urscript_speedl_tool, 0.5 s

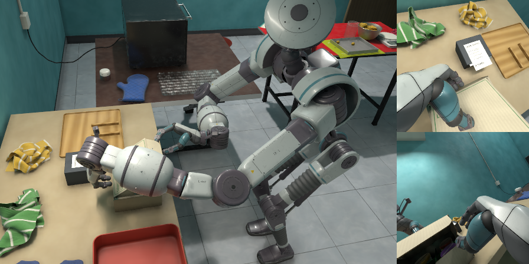R -103 939 1096, -76 31 -57, -65 -40 65, 33, tips 22 31 153, 30 84 155, 6 84 154. L -260 949 934, 56 66 50, 75 -66 3, 88, tips 21 -3 153, 30 -111 155, 6 -112 154. Base. Camera 1047, 3 62 79, 100 -5 0

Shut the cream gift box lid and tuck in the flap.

speedl(in_tool([0.019, -0.036, -0.031, -0.09, -0.10, -0.70]), a=5) # right
rq_move(181) # right
set_thumb([0.000, 0.000, 0.000]) # right
set_index([0.000, 0.000, 0.000]) # right
set_middle([0.000, 0.000, 0.000]) # right
speedl(in_tool([0.000, 0.000, 0.000, 0.00, 0.00, 0.00]), a=5) # left
rq_move(72) # left
set_thumb([0.000, 0.000, 0.000]) # left
set_index([0.000, 0.000, 0.000]) # left
set_middle([0.000, 0.000, 0.000]) # left
set_base([0.000, 0.000, 0.000])
